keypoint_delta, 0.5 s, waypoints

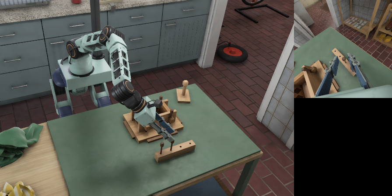R 147 867 844, 69 72 -4, -7 0 -100, 36. Base. Camera 1017, 4 63 78, 100 -6 0

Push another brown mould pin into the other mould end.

R510530500499501471503501527 B500500500
